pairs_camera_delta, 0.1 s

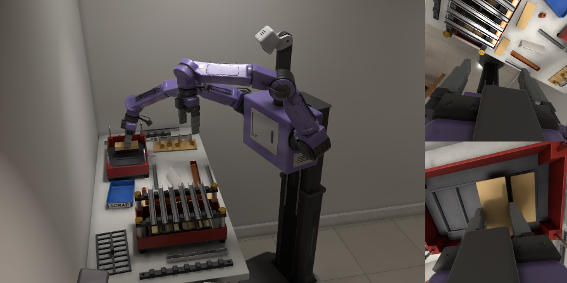R -424 5 2159, -25 88 40, -19 -45 87, 50. L -88 -60 1617, 1 89 46, -49 -40 78, 94. Base. Camera 1975, -1 -89 -46

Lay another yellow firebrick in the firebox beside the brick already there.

R: position x=+0 y=+27 z=+14 rotation rx=+0.0 ry=+0.0 rz=+0.1 grip=-10 | L: position x=-1 y=+0 z=+0 rotation rx=+0.0 ry=+0.0 rz=-0.1
